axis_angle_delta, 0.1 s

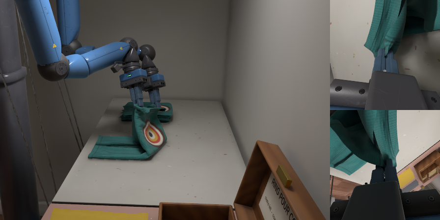R 378 -2 175, 24 -43 -87, 88 -28 38, 7. L 436 116 132, 24 -42 -87, -88 29 -38, 4. Base. Camera 551 -1244 580, -6 95 -32, 100 7 2

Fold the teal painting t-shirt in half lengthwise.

right position: -1.8 -1.0 -1.6; rotation: 0.91 -0.04 0.42 4.3; gripper: 0.8
left position: -2.2 -0.5 -0.7; rotation: 0.91 -0.11 0.40 4.0; gripper: 0.0
base: 0.0 0.0 0.0
